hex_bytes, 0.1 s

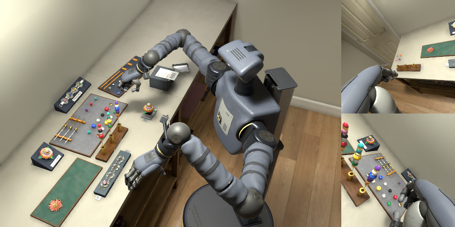R -189 1226 1427, -3 100 0, -100 -3 0, 9, tips 17 30 106, 18 64 108, 6 43 74, -10 40 66, -22 39 59. L -73 1046 782, 0 100 0, 96 0 27, 96, tips 15 12 123, 21 -106 124, 4 -106 125, -13 -107 122, -28 -104 102. Base. Camera 1420, 1 69 72, 100 -1 0

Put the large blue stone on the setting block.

70D86E88E8008087E8E87800800800800800800800800800800800800800800800800800800800800800000800800800800800800800800800800800800800800800800800800
